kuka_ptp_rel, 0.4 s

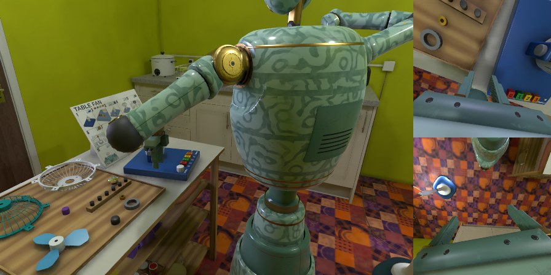R joints 50 118 -25 136 -96 111 -151, 234 -399 402, 0 0 -100, 57 82 1, 110. L joints -13 64 -4 127 91 -106 -62, 286 376 102, 0 -2 -100, 77 -64 1, 36. Torso joints 397. Base. Camera -585 618 573, 82 -42 -38, -46 -89 0

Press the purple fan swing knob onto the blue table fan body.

R: PTP_REL {A1 -0.03, A2 0.02, A3 0.19, A4 -0.04, A5 0.06, A6 0.12, A7 -0.05}
L: PTP_REL {A1 -16.32, A2 -1.44, A3 22.05, A4 -10.98, A5 3.11, A6 4.81, A7 -21.48}
